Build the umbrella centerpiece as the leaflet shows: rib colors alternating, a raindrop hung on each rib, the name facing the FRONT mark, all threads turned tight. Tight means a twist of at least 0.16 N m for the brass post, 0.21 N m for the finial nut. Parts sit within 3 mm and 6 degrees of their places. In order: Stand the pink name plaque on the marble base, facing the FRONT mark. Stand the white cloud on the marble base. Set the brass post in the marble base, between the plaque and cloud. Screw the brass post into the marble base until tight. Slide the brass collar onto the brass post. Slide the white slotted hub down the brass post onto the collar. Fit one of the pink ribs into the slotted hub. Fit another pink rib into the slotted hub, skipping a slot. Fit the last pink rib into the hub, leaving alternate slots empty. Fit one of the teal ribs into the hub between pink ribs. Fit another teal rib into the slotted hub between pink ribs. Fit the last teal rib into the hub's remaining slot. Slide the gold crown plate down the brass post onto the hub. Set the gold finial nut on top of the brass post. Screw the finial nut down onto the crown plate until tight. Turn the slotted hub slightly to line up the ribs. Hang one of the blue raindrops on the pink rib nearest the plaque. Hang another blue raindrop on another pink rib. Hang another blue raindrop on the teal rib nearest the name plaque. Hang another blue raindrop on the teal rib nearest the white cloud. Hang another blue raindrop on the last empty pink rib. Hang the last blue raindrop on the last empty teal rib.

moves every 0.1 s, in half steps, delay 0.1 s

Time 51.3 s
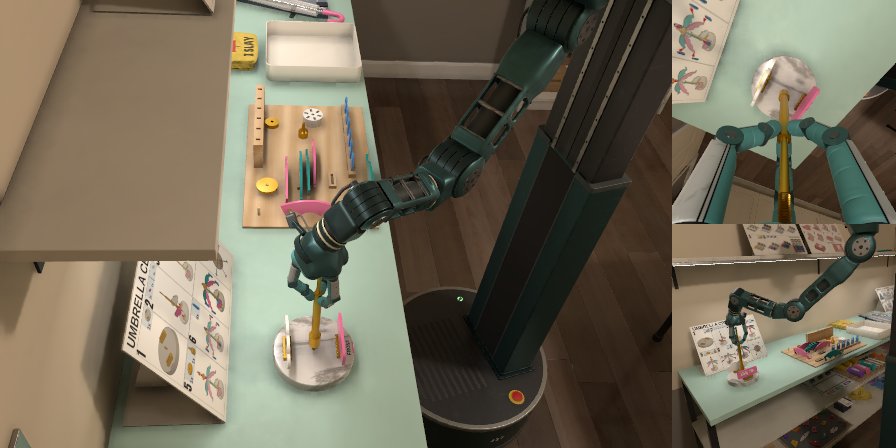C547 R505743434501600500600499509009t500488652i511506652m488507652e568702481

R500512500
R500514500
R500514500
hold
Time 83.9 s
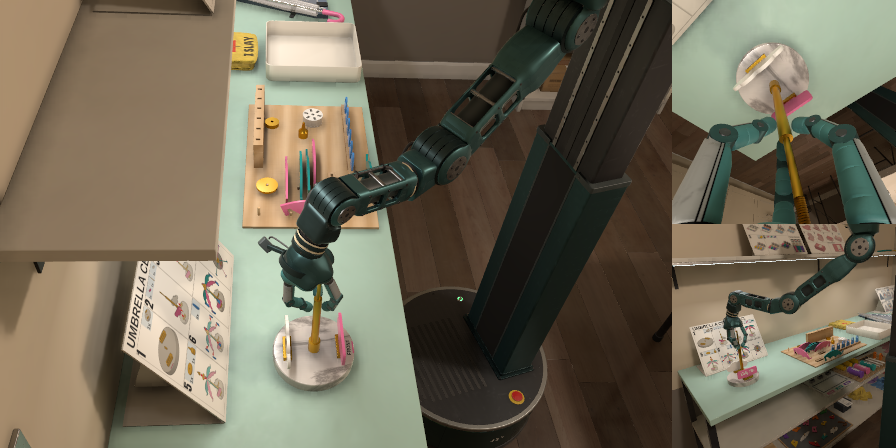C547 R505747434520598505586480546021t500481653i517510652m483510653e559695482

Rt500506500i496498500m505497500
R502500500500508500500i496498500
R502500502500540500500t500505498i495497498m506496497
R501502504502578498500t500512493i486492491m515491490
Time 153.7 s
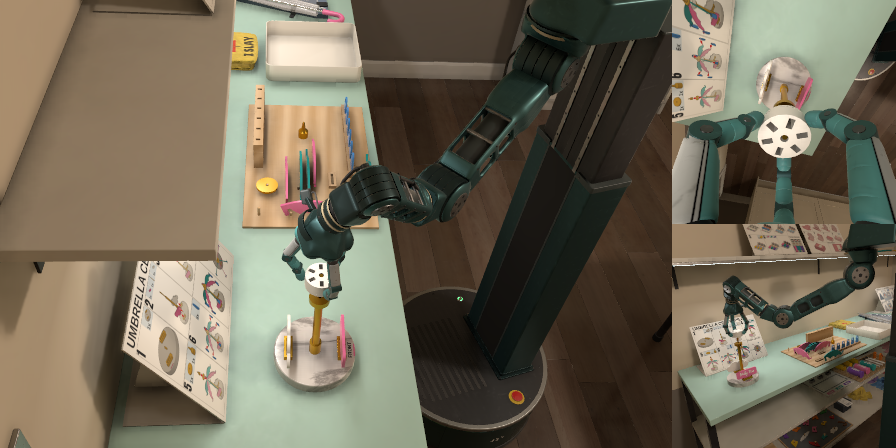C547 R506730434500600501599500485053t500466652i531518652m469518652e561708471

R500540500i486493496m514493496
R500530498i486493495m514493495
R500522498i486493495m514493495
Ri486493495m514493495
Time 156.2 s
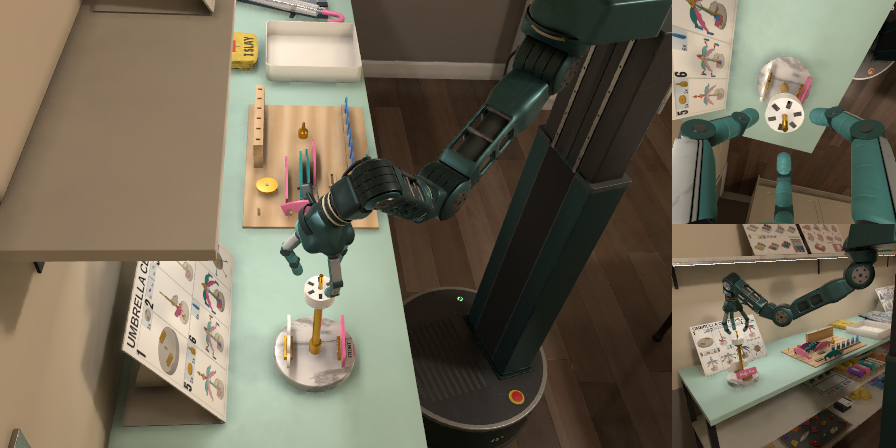C547 R506724434500600500599500485066t500459652i536521652m464521652e560706470

R500492500
hold
hold
R499492504493502507500t500503500i498499500m502499500
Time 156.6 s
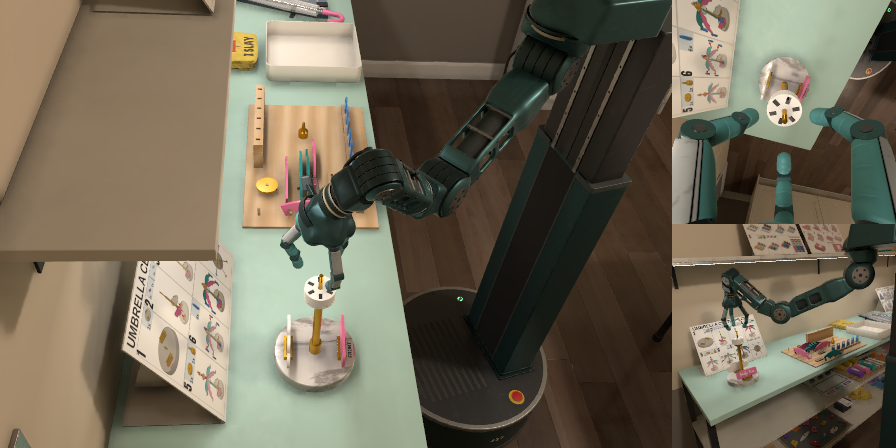C547 R506721434500600501599500485066t500459652i536521652m464521652e559703469

R494484513485504514500t500508500i493496500m507496500
R482484544474516522500t500512500i490494500m510494500
R470494576467528527500t500512500i490494500m510494500
R461514605467538525500t500512500i490494500m510494500
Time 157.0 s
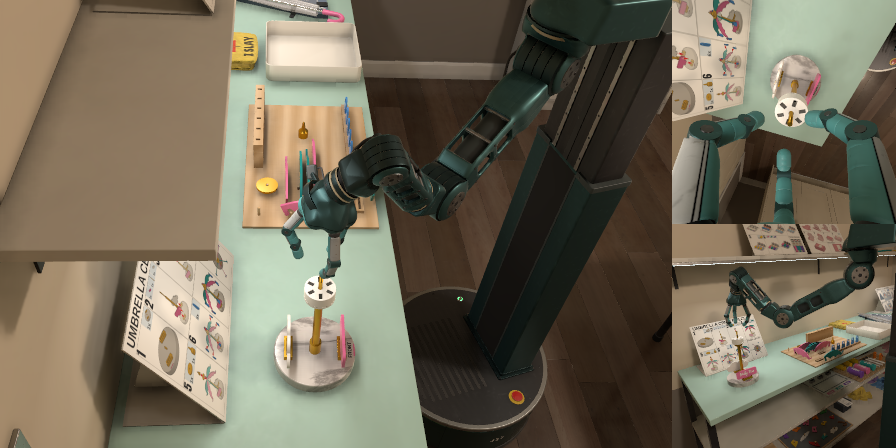C547 R504718439488599488597509477050t500468652i529517652m471517652e560709472

R459530617473542517500t500511500i490494500m510494500
R463544619478544510500t500505500i491495500m509495500
R469550618483544507500t500505500i496498500m504498500
R475554617487544506500t500501500
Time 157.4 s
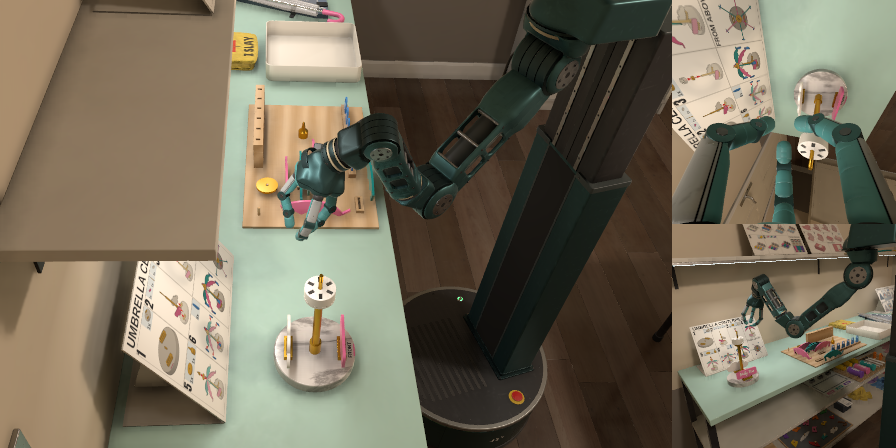C547 R495724462471592475584513448026t500479652i519511652m482511652e560724488

R481554617487544504500t500505498i497498498m503498498
R487556618489544502500t500501500i498499500m501499500
R491558618490544500500t500503499i497498499m503498499
R498562615492544499500t500505498i493496497m507496497
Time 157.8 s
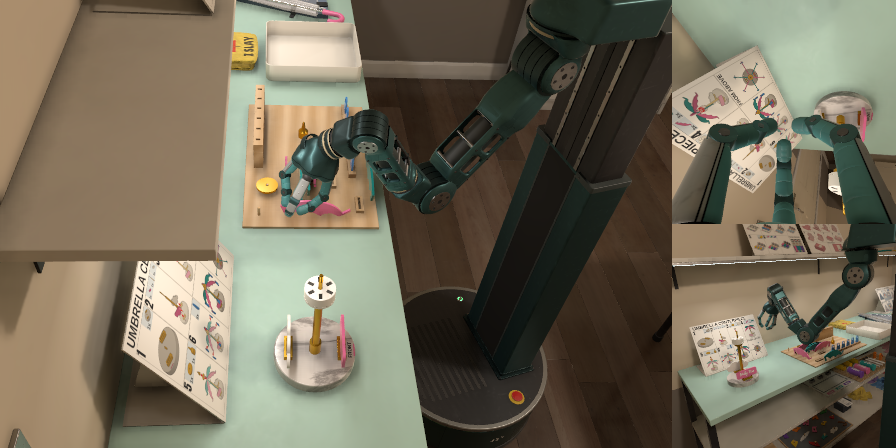C547 R492736486461589478564509424020t500482652i517510652m484509651e563735502

R502564614492544499500t500510496i488493494m512493494
R508566613494544497500t500498501i501501501m498501501
R513568610495542495500
R520572607497542493500
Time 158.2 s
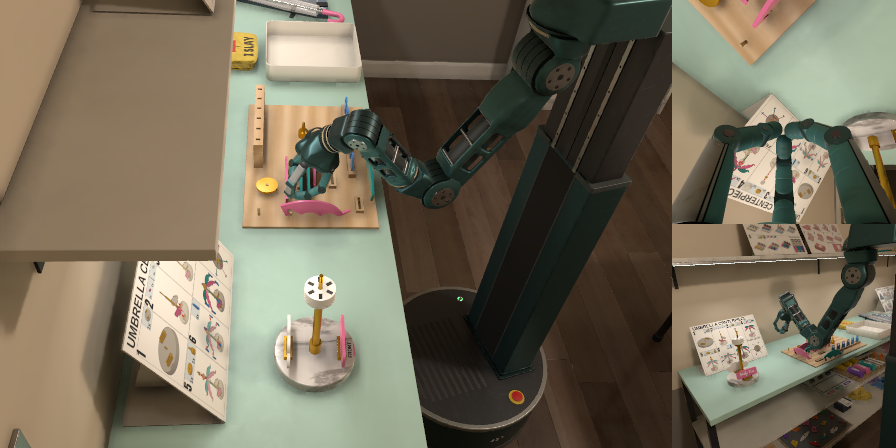C547 R492749510457589485537503407008t500487650i510506649m490506649e570742514

R523576602498540489500t500497501i504502502
R521580587500536486500m499501501
R518578570501530484500
R513562543503518484500
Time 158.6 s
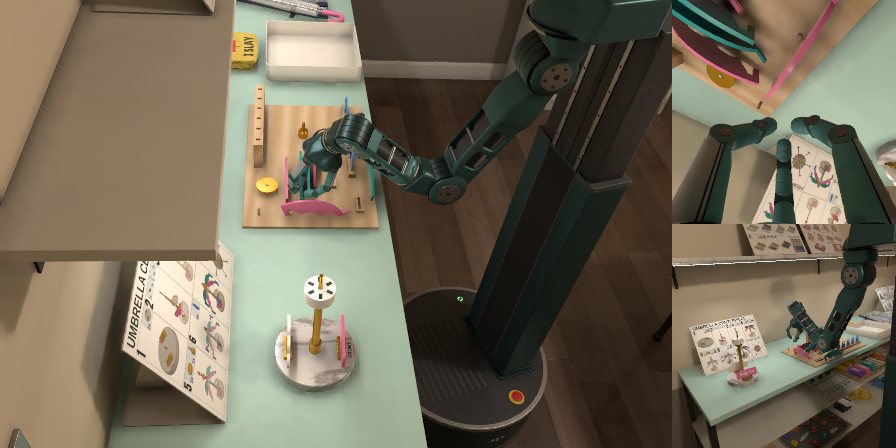C547 R496765529461592495512499401020t500482652i516509652m484509652e576746521

R507542519502508486500
R501520504
R500506500501502496500
R500500500
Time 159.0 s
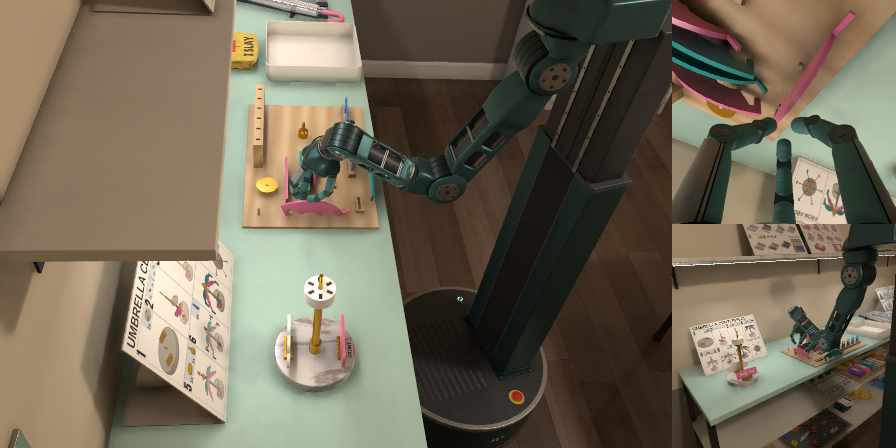C547 R498772534468595498506500400020t500482652i516509652m484509652e576747523

R500500500
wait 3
R502500498
hold
hold
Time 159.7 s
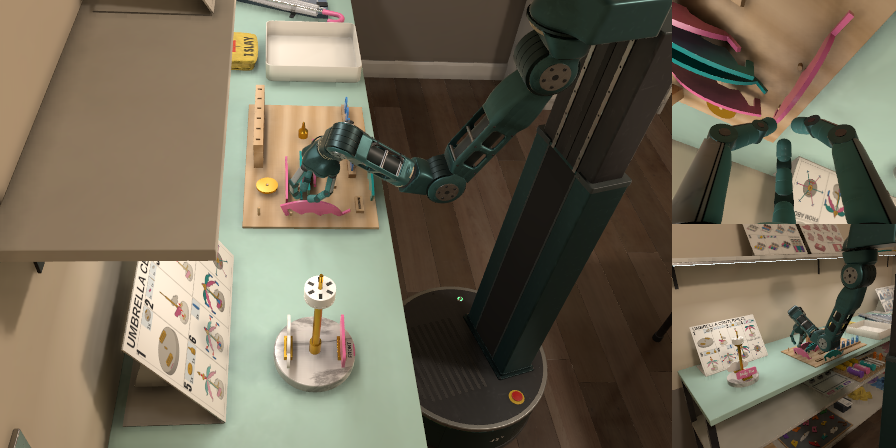C547 R498772534469595498505500400020t500482652i516509652m484509652e576746523

hold
R494518501
R487536502
R486540501
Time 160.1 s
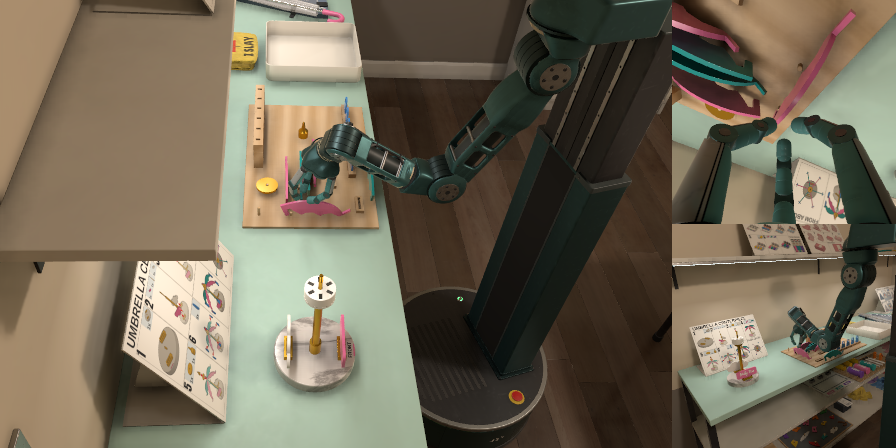C547 R497775534469595498505500400020t500482652i516509652m484509652e576747523

R488532500
R490526498
R494522499
R496512499
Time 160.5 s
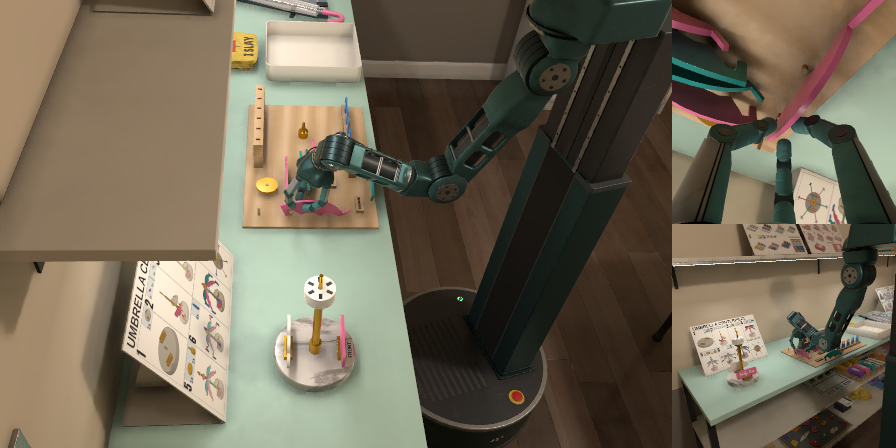C547 R495781534469595498505500400020t500482652i516509652m484509652e577747523

hold
R500500500
hold
Rt500502500i498499500m502499500
Rt500504500i496498500m504498500
Rt500504500
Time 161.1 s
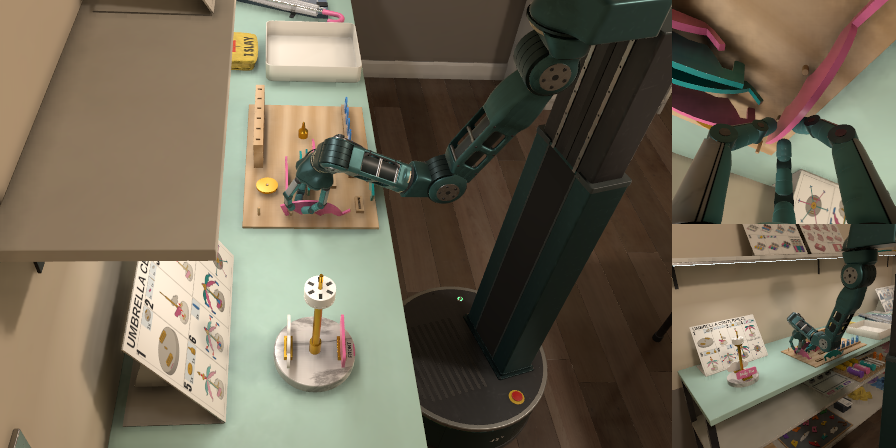C547 R495782534469595498505500400020t500482652i516509652m484509652e577747523

Rt500504500i496498500m504498500
Rt500504500i496498500m504498500
Rt500505500i496498500m504497500
Rt500499500i499500500m505497500
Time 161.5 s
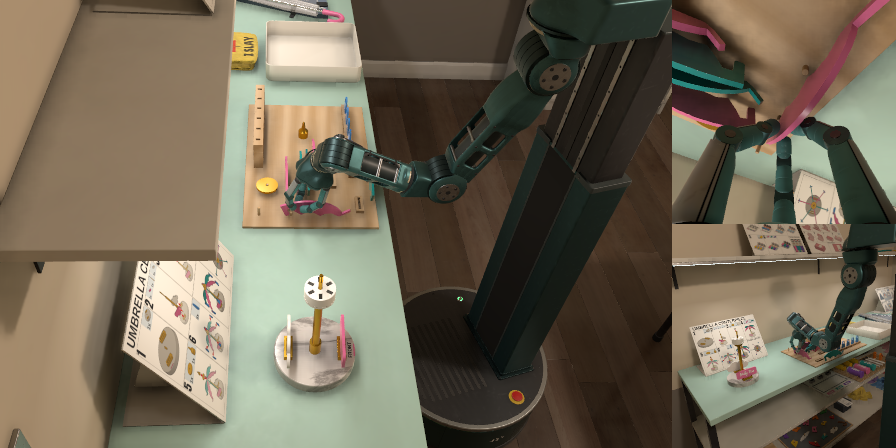C547 R495782534469595498505500400011t500486653i512507653m488507653e577747523

Rm505497500
Rm506496499
Rt500502499i498499499m503498498
Rt500510496i491495495m509495494
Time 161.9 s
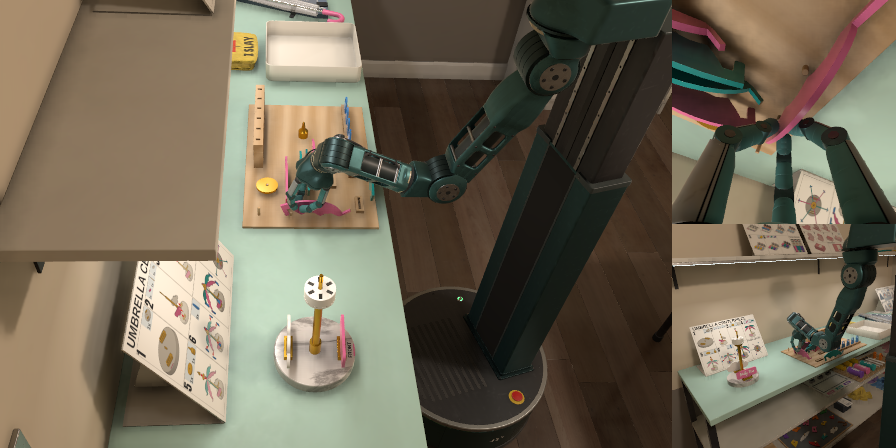C547 R495782534469595498505500400009t500484653i511506653m491505654e577747523

Rt500516493i483490490m515491489
R500498500t500519490i480488486m520488485
R500488500i483490488m519489486
R500474500t500519490m518489487
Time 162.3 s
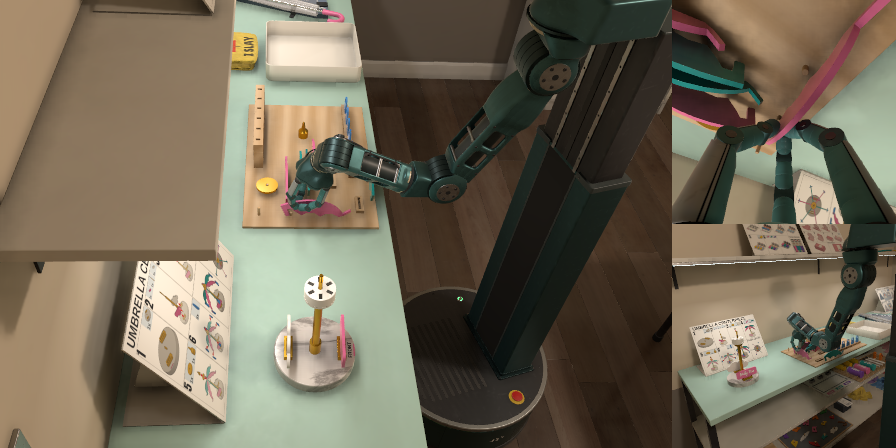C547 R495782534469595498505500400002t500486653i507504650m494503651e577747523

R500456500t500518490
R500444500m517489487
R500446500
R500460500i485490489m517489487
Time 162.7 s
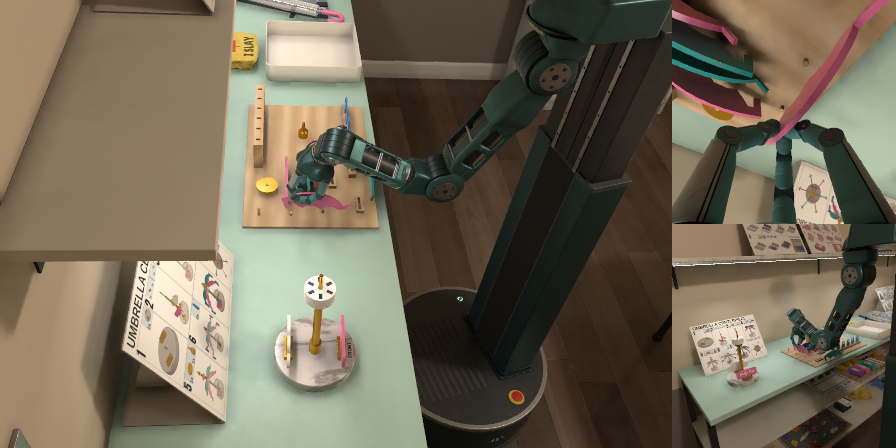C547 R495775534468595498505500400002t500486652i506504650m494503651e574746523

R500482500i485490489m517488487
Ri485490489m517488487
R500500500i485490490m516488488
Ri485490490m516488488
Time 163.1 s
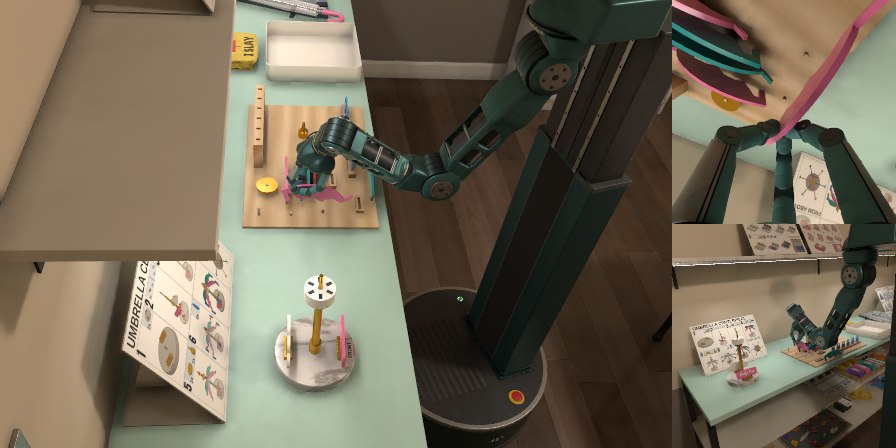C547 R495769534469595498505500400002t500486652i506504650m494503651e572745523

R500496498i485489490m516488488
R497486491500494502500t500519490i485489489m516488488
R496474477499486504500i486489489m516487488
R492450454499474506500i486489489m516487488
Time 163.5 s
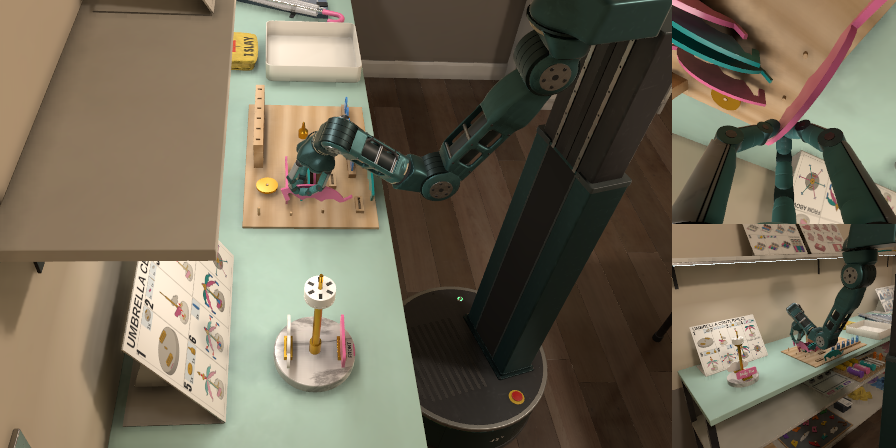C547 R495768533468595498506500400001t500486652i506504651m494503651e572744523

R490432429497462508500i486489489m516487488
R489418411496452509500t500519489i486489489m515487488
R491416401494446511500i486489489m515487488
R495416393494444513500i486489489m515487488
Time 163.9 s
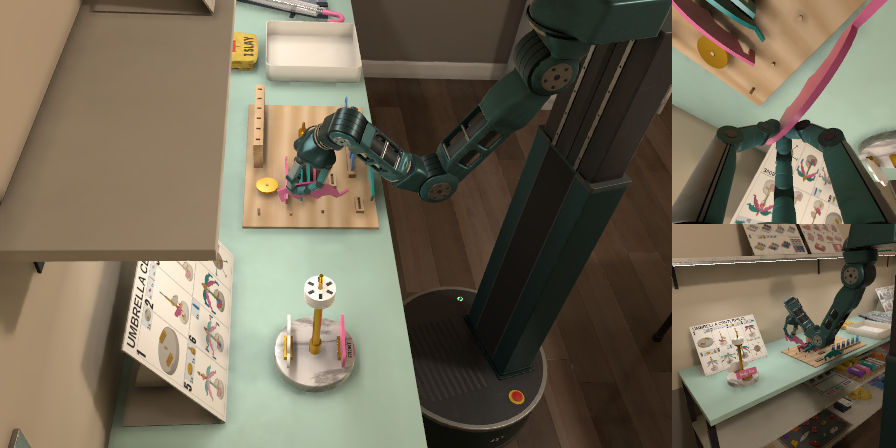C547 R493756520465593488531499405001t500486653i506504651m494503652e570743519

R501422391492442513500i486488489m515486488
R508428388492440511500i486488489m515486488
R512434384490438510500i486488489m515486488
R517440379490436512500i486488489m514486488
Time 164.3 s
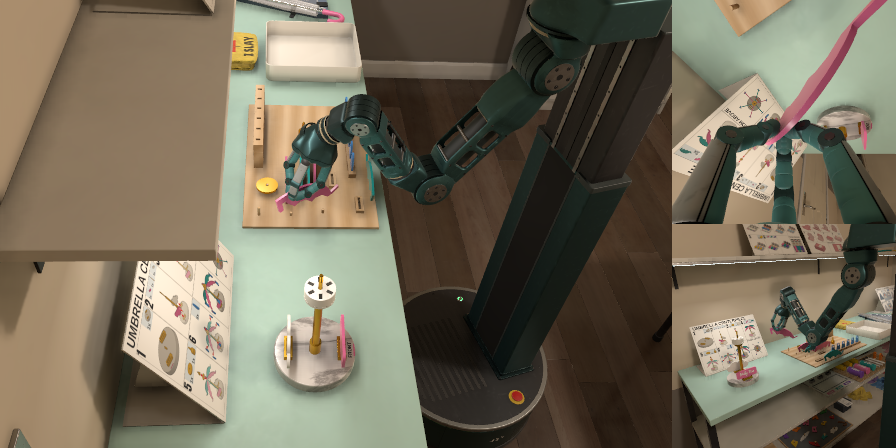C547 R493740497466589470566499425001t500487652i506504651m494503652e565739513

R524450378488436512500i486488489m514486488
R532458378488434510500i487488489m514486488
R538466377486434510500i487488489m514486488
R541478383486438510500i487488489m514486488
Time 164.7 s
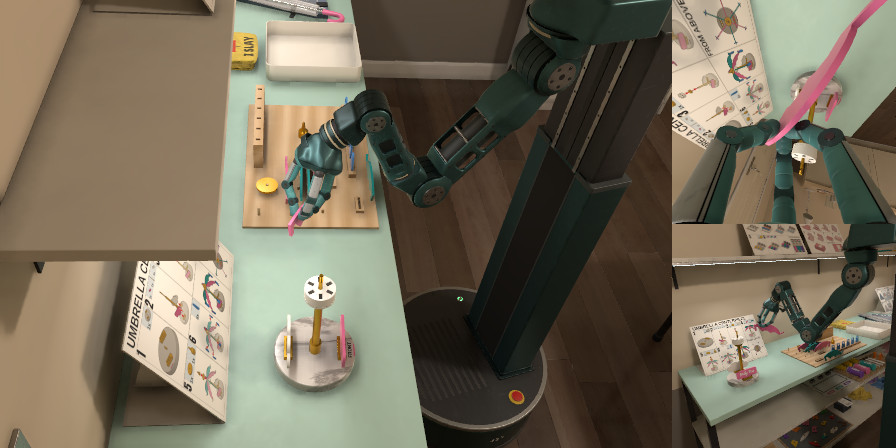C547 R498729472478584451592502461001t500487652i506504651m494503651e562735507

R543492396486444508500i487488489m514485488
R531506428491460505500i487488490m514485489
R519516461493478503500i487488490m513485489
R507516485i487488490m513485489
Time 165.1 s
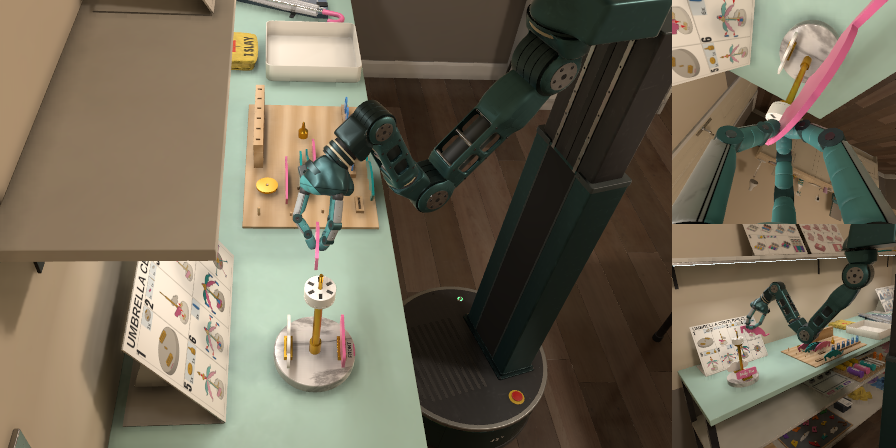C547 R506726450495579439600506499001t500487652i506504651m494503651e563734503

R503508496498498500500i487488490m513485489
Ri488488490m513485489
Rt500520489i488488490m513485489
Ri488488490m513485489
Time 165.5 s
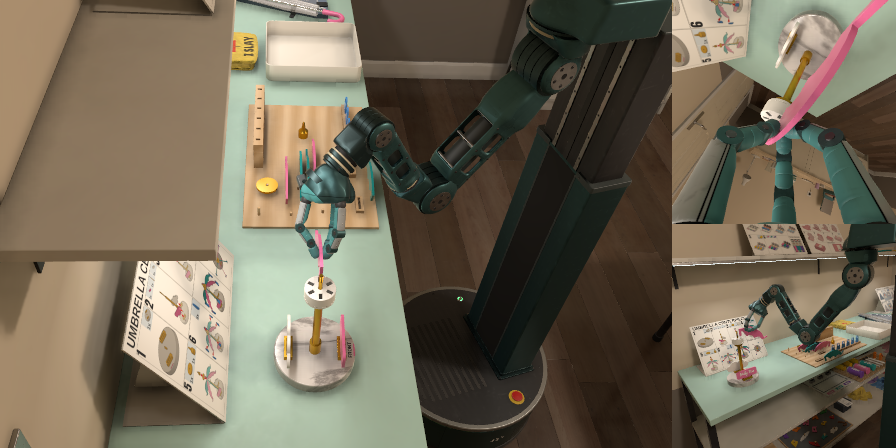C547 R507728448497578438600506502001t500487652i506504651m494503652e564735503

R498504502500498498500i488488490m513485489
R497508504501498496500i488488490m513485489
R498508502i488488490m512485489
R500510500i488488490m512485489
R500512500t500520488i488488490m512485489
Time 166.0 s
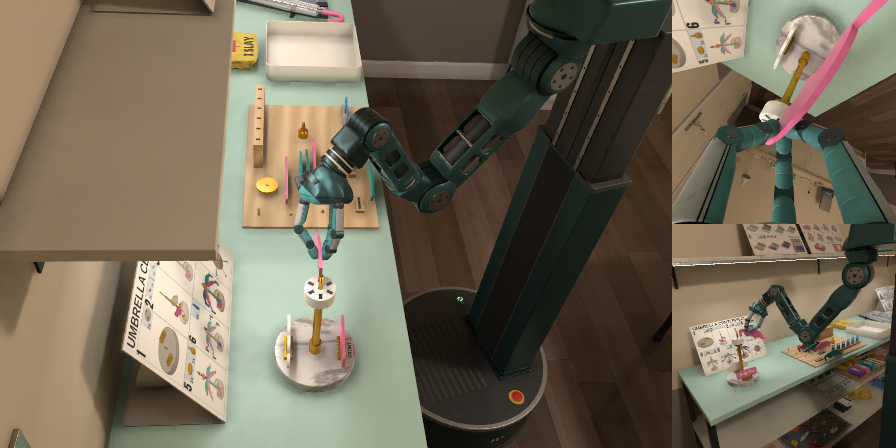C547 R507729449499578438600504503001t500487652i506504651m494503652e564735503

R502514500i489488490m512485489
R500516500i489488490m512485489
R500520500i489488490m512485489
R500520500i489488491m512485489
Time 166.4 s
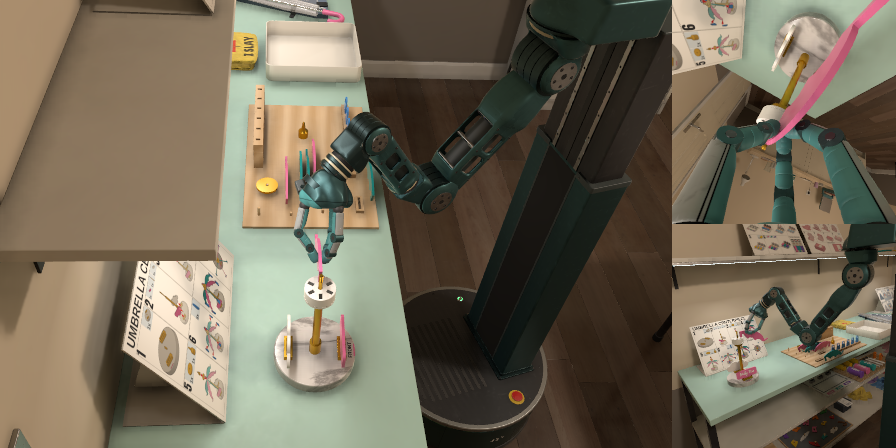C547 R507732449499578438600504503001t500487652i506504650m494503652e565737504

R500516500i489488491m512485489
R500510500i489488491m511484489
Ri489488491m511484489
Ri489488491m511484489
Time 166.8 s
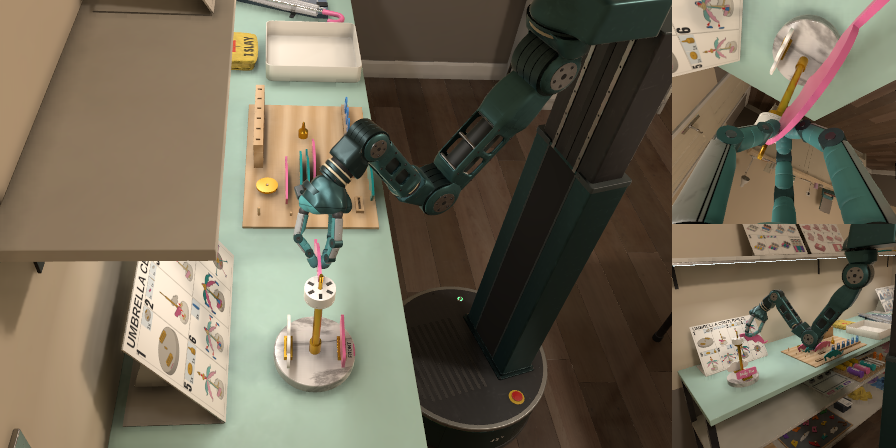C547 R507735449499578438600504503001t500487652i507504650m494503651e567738505

Ri490488491m511484490
Rt500515492i491491494m509488493
Rt500505498i497497498m503496498
Rt500499500i501500500m499500500
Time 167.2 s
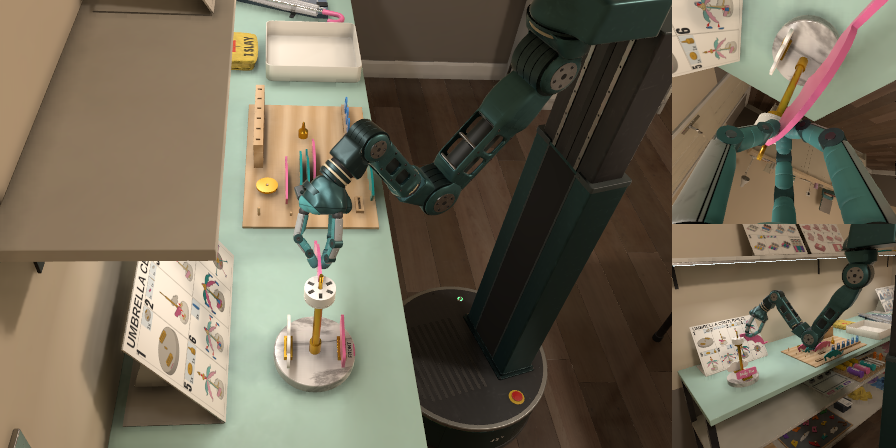C547 R507735449499578438600505503002t500487652i507504650m494503652e567738505

Rt500499500i501501500m499501500
Rt500499499i502501499m498501499
Rt500499499m498501499
Rt500495499i506503500m493504500
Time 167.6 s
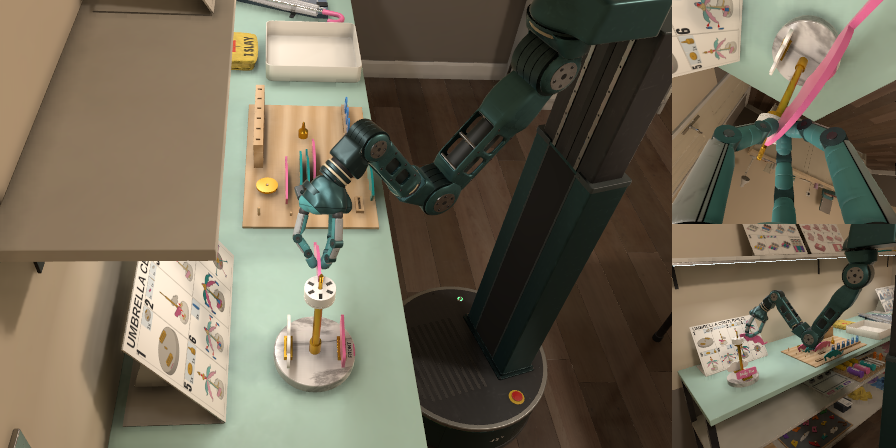C547 R507735449499578438600504503006t500484653i508505651m493504652e567738505

Rt500494500i507504502m490506501
Rt500496500m492505501
Rt500500501i504502502
Rt500502500
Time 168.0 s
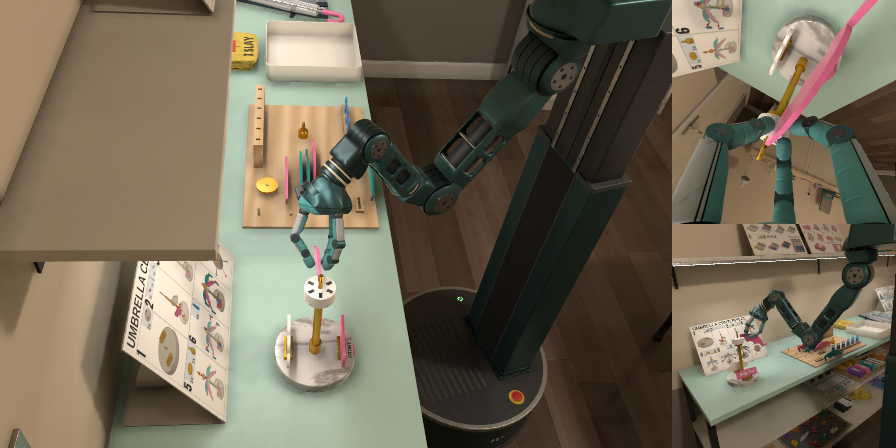C547 R507735449499578438600504503020t500478652i514508652m484509652e567738505

hold
Ri501501500
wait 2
R500488510t500502499i497499499m502499499
R498476520498502500500t500505498i493496497m506497497
R493462537491514494500t500501499i498499499m501499499
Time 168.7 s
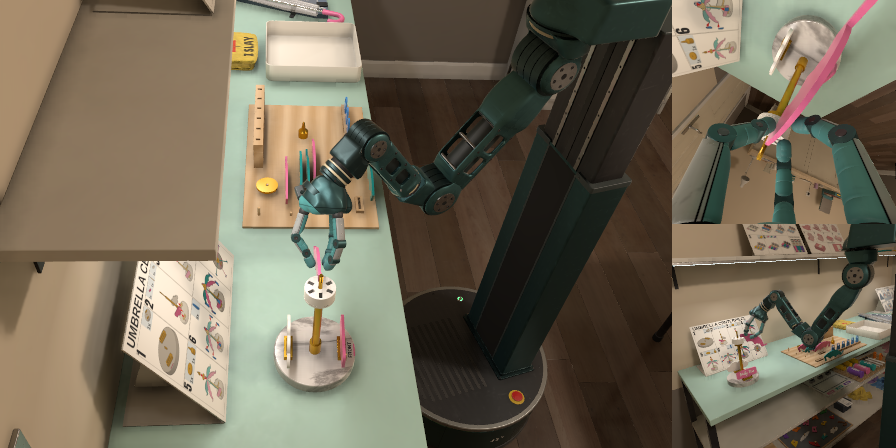C547 R507735449499578438600504503022t500481652i516509652m483510652e567738505

R489460551482528487500t500504499i495497498m505497498
R484474556470546476500t500498502i504502502m497501503
R480496553459560470500m498501502
R479510549451568467500m497502502
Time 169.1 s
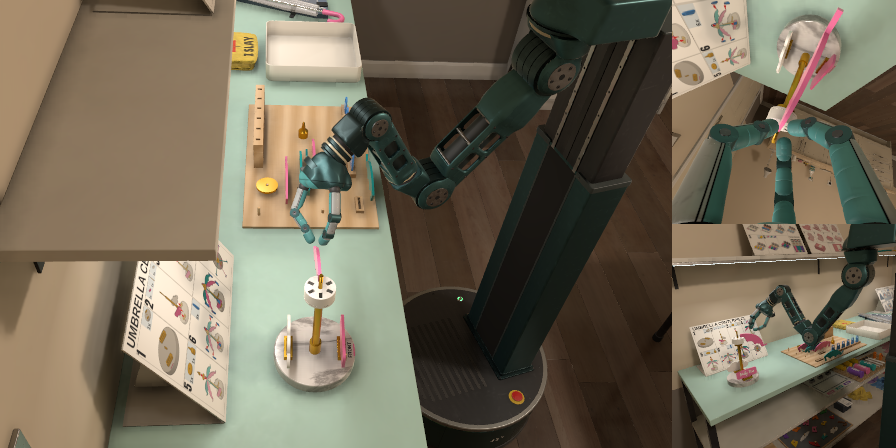C547 R505728458493571430599495485013t500484651i512507651m487508650e565738510

R478512545449570469500
R480514543448570471500
R480516545446570472500
R481518547446568472500
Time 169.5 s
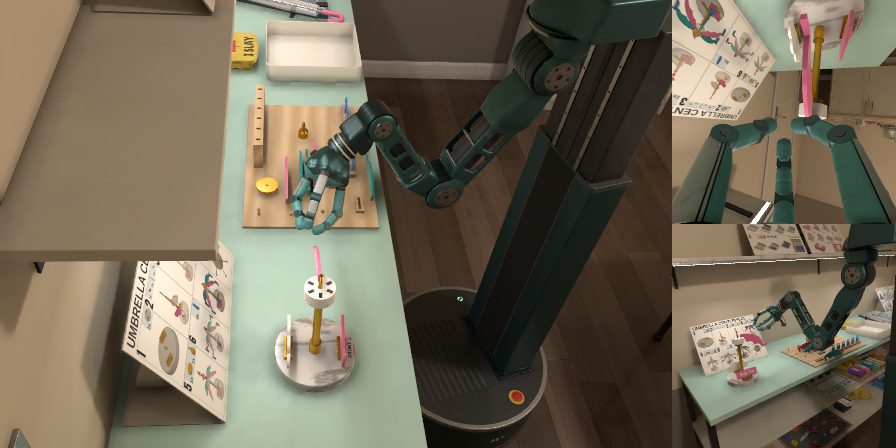C547 R500729467468547418577462448020t500482653i516509653m484509652e574745517

R481518549446568474500
R483516550443568476500
R483518550443570478500
R483520550443570480500
